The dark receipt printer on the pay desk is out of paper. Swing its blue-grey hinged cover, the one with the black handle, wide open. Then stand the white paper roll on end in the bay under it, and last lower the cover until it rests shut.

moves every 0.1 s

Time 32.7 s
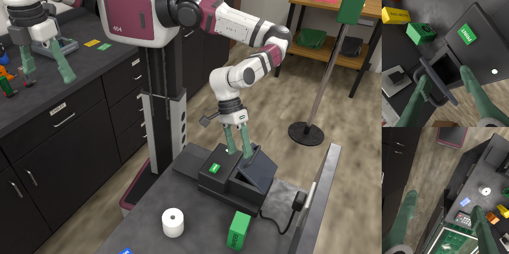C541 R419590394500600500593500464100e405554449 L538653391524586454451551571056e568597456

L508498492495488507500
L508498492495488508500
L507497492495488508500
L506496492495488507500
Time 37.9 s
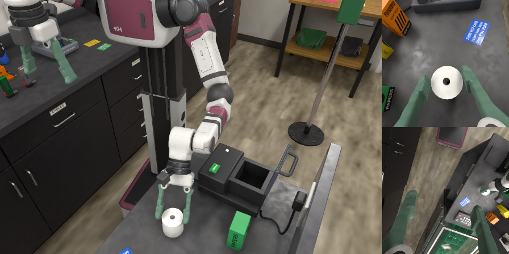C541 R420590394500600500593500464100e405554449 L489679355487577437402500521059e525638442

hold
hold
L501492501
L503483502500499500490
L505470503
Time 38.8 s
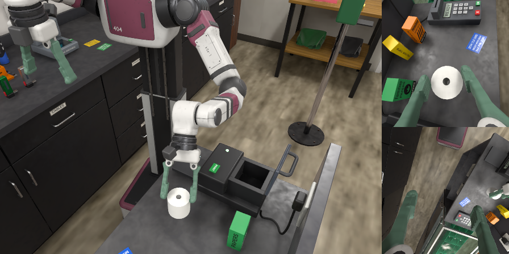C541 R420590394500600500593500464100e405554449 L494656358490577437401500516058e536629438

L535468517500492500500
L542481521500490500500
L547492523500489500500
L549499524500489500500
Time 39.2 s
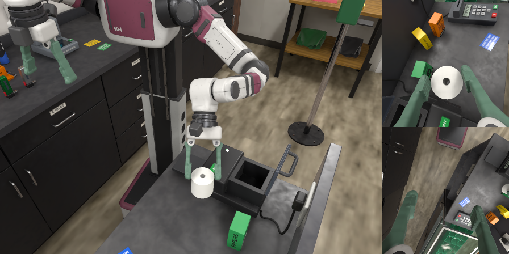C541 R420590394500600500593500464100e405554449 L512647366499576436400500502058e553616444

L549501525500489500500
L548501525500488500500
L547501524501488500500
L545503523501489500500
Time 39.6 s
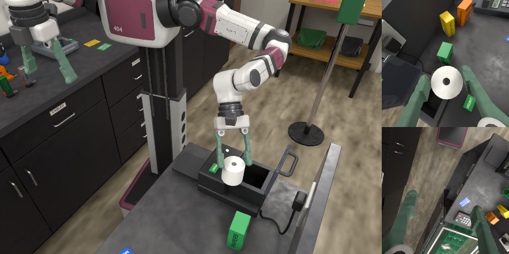C541 R420590394500600500593500464100e405554449 L533648377510576436401499484058e568595456

L541505521500491499500
L529507515500495499500
L516507509501498500500
L507505504
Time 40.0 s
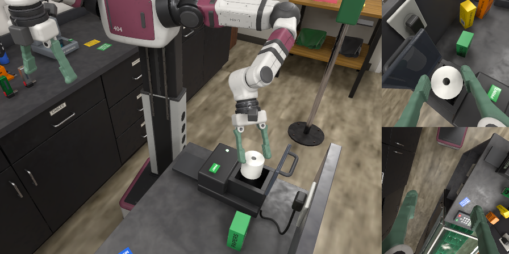C541 R420590394500600500593500464100e405554449 L547651384515577437403500476058e570580460

hold
hold
hold
hold
hold
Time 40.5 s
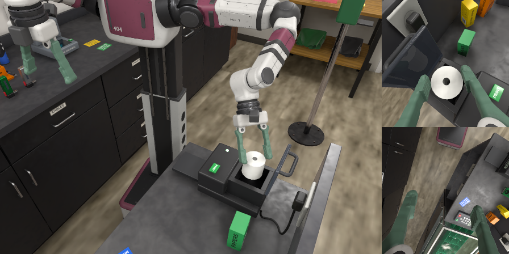C541 R420590394500600500593500464100e405554449 L547651384515577438403500476058e570580460

L500499501
hold
hold
hold
L499506501
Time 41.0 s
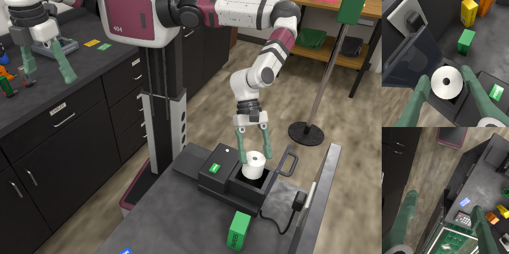C541 R420590394500600500593500464100e405554449 L547651384515577438403500476058e570580460

L499514501
L500522500
L500528500
L499526500
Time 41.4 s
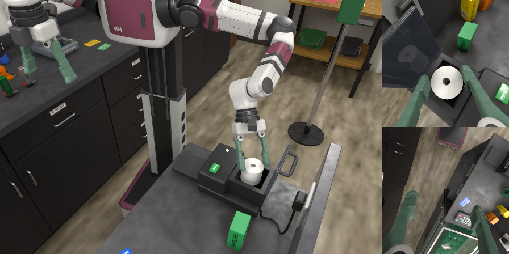C541 R420590394500600500593500464100e405554449 L547661384515577438403500476058e571595463

L499519501
L499514501
L499511501500500500510
L499508501500500500504
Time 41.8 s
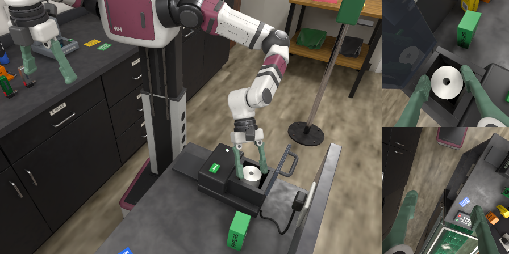C541 R420590394500600500593500464100e405554449 L547668384515577438403500476058e569604465

L500504500
L500502500
hold
hold
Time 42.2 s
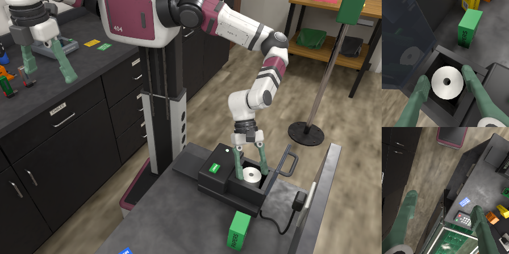C541 R420590394500600500593500464100e405554449 L547669384515577438403499476062e569605466

L499501501
hold
hold
L499495501
L499488501500500499500
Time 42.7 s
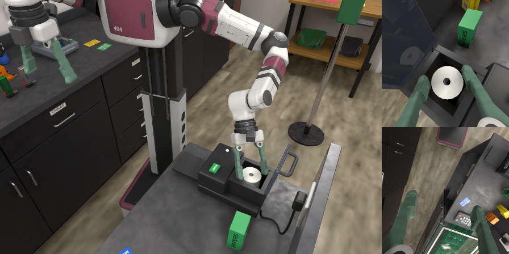C541 R420590394500600500593500464100e405554449 L547669384515577438403499476062e569604465

L499480500
L500476500501502498474
L500479500502505496500
L499485499503508493500
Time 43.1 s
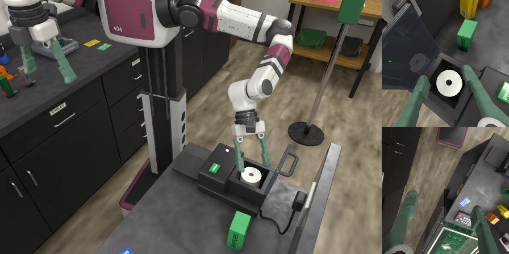C541 R420590394500600500593500464100e405554449 L547659384516577438402503479063e571593462

R500500500 L500488498505511491500
L500489497505512489500
L500489497505513489500
L499488497505513489500
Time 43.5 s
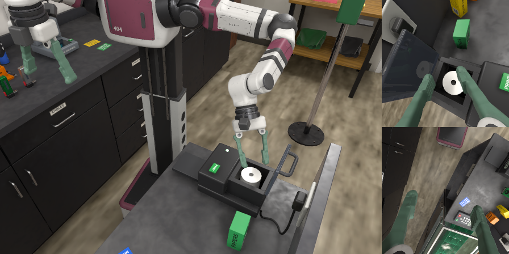C541 R420590394500600500593500464100e405554449 L547654383517579441402520498038e570588460

L500488498505513489500
L500488498505513489500
L499488497506513489500
L500488497506513489500
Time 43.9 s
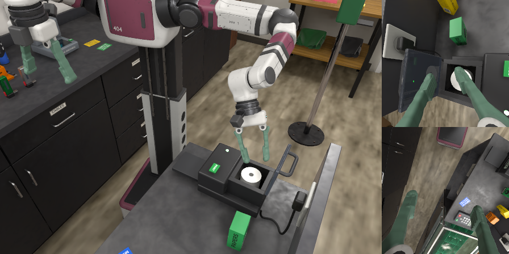C541 R420590394500600500593500464100e405554449 L547649382519581444408535519037e570585458

L500488497505513489500
L501488497505513489500
L505486496504512490500
L510485494503509492500
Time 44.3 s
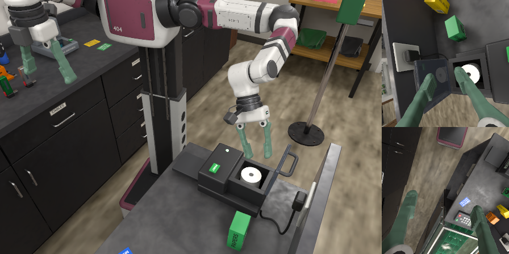C541 R420590394500600500593500464100e405554449 L548643380522581446421547539037e569580456

L519485492502505495500
L525486491501502498500
L523497491
L516509493
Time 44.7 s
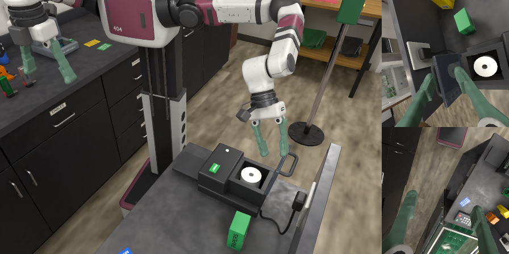C541 R420590394500600500593500464100e405554449 L557639376523582447426550544037e568573456

L510514495
L506513497500500500500
L502508498
hold
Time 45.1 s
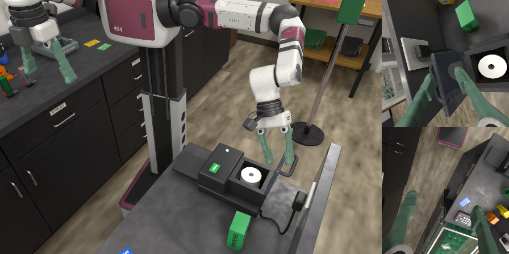C541 R420590394500600500593500464100e405554449 L560644375522582447425549544037e569582457

hold
hold
L494499504
L487499508501500502483
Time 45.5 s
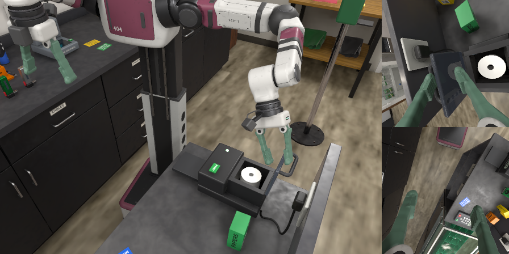C541 R420590394500600500593500464100e405554449 L559644375523581447425550544037e569581457

L480500513502500503500
L474502516503500504500
L472507516503500505500
L474513515502500507500
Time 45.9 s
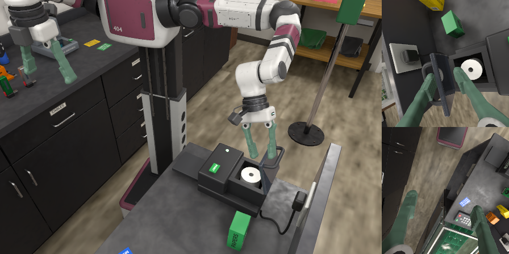C541 R420590394500600500593500464100e405554449 L549645382518585450423544546030e569580457

L476515515500499509500
L478515516499498510500
L480514515497497511500
L482514514496497511500
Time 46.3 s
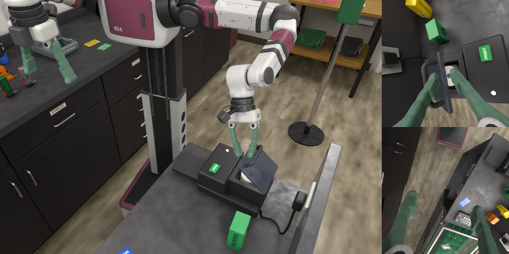C541 R420590394500600500593500464100e405554449 L539652388507585448416533542020e570582459

L485516513497497510500
L487517510498497509500
L491515507498498507500
L494513504499499505500
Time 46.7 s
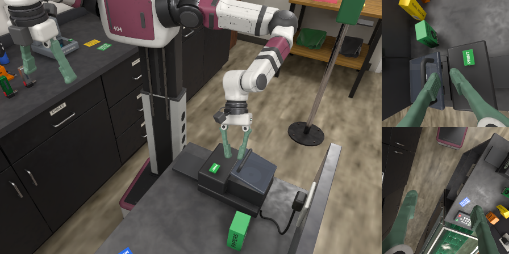C541 R420590394500600500593500464100e405554449 L533659393498583445410523538020e571588463

L497510503500499503500
L498508502500500502500
L498507502
L498507501501500501500
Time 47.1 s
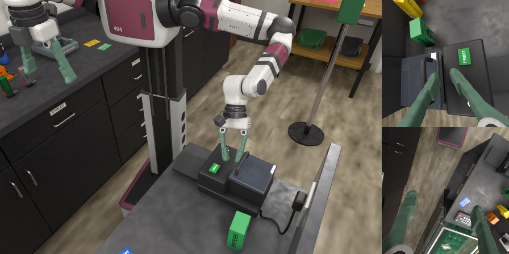C541 R420590394500600500593500464100e405554449 L532663394495583444409520537020e571593465

L498507501
L499509500
L500511499
L500512499
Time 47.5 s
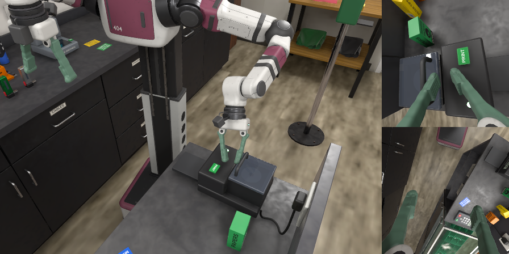C541 R420590395500600499593500464100e405554449 L532664394496583444410520537021e571597466

hold
hold
R502501496
hold
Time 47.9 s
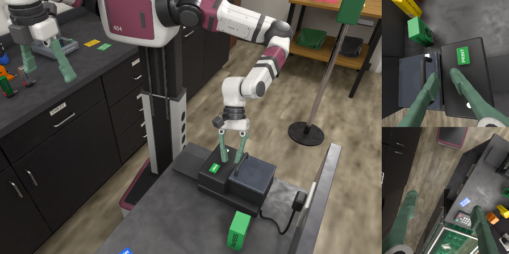C541 R420590395500600499593500464100e405555449 L532664394496583444410521537021e571597466

hold
L500504500
L499498501
L495486503501499502500
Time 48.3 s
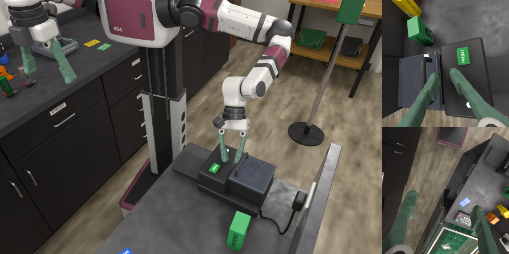C541 R420591393500600500593500464100e405555449 L532664394495583445409520537020e571595465

L491474505500499501540
R498499503 L489469509501499498540
L487468510502499495540
L487470508503498492540
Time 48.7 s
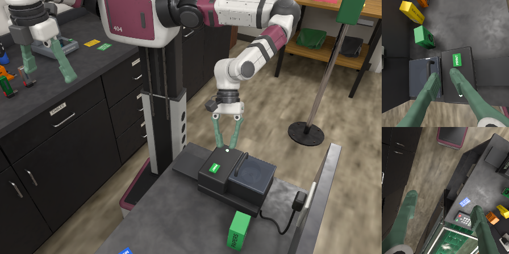C541 R420590394500600500593500464100e404555449 L527650397501584446410524536020e570578459

L489475507504497491540
L493482505504498493540
L496489503502499495540
L498495502501499497540
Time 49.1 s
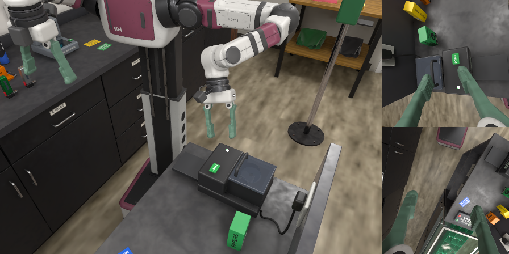C541 R420590394500600500593500464100e404555449 L524643399511586450411531534053e568580455

L499498501500500499540
L499500500500500500540
R499500500 L499500500500500500534
L500500500
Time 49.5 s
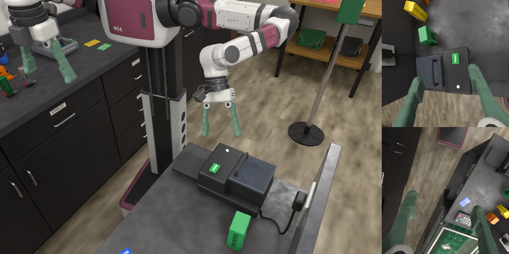C541 R420590394500600500593500464100e404555449 L523643399511586450411531534089e568582455

hold
hold
hold
hold
hold
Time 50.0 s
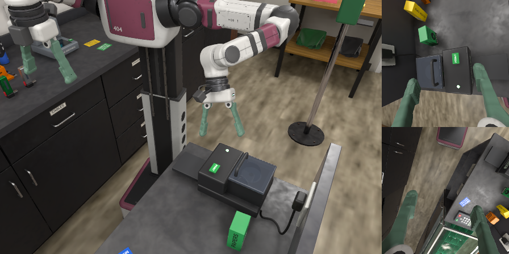C541 R420590394500600500593500464100e404555449 L524643399511586450411531534100e568581455

R500500500
hold
hold
hold
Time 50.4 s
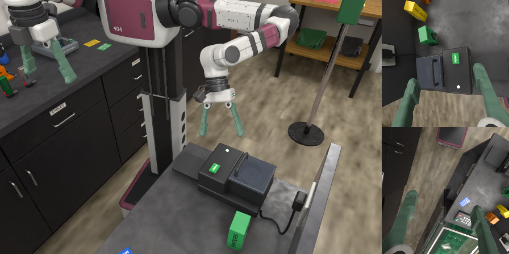C541 R420590394500600500593500464100e405554449 L524643399511586450411531534100e568581455

hold
hold
hold
hold
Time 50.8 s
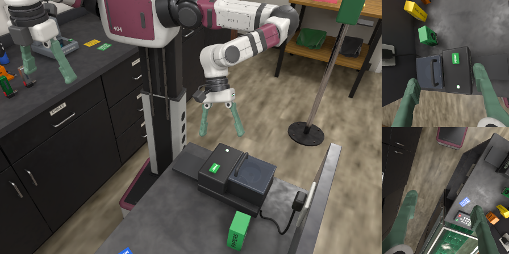C541 R420590394500600500593500464100e405554449 L524643399511586450411531534100e568581455

hold
hold
hold
hold
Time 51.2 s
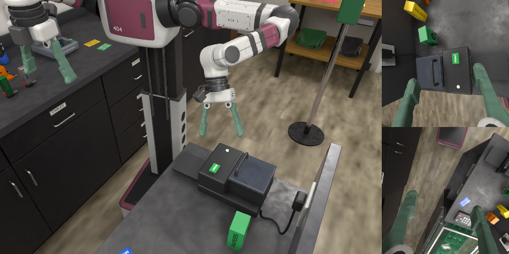C541 R420590394500600500593500464100e405554449 L524643399511586450411531534100e568581455

done
